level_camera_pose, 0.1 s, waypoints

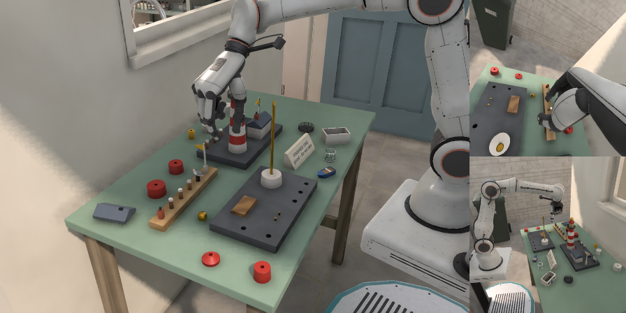R -29 460 898, 10 99 -8, -77 2 -64, 22, tips 22 35 176, 22 96 177, 9 62 104, -14 57 93, -30 56 84. Base. Camera 666, -1 51 86, 100 2 0
R493615474510599492423502436022t500500500i500500500m500500500r500500500l500500500 B500500500

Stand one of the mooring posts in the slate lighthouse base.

R487615472513599502417512445014t501506499i501493499m500500496r500501496l501500496 B500501500
